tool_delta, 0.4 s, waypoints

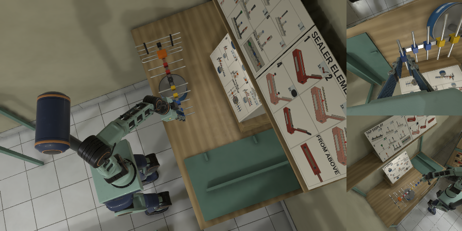R -136 1556 516, 36 93 11, -29 0 96, 17. Base. Camera 1782, -11 94 31, 99 11 0

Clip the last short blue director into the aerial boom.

R501500506500500500483 B500500500
